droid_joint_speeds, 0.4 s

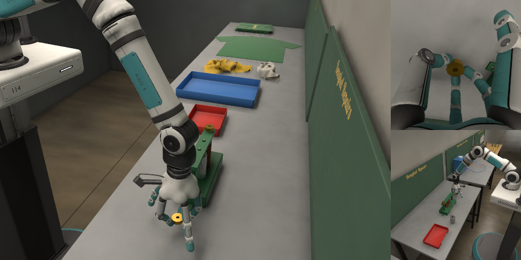R joints 3 59 88 0 33 -63, 636 -31 48, -1 0 -100, 49 87 -1, 25, tips 0 -22 146, 89 -29 145, 12 16 146, -12 16 146, -98 -31 142. Torso joints 855. Base. Camera 909 -592 676, -33 80 -50, 92 40 3

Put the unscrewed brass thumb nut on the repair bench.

[0.01, 0.16, -0.09, 0.02, -0.08, 0.19, 0.93, 0.000, -0.019, 0.011, 0.000, 0.000, 0.000, 0.010, 0.017, 0.009, -0.010, 0.018, 0.010, 0.002, 0.002, 0.004, 0.000, 0.000, 0.000, 0.000]
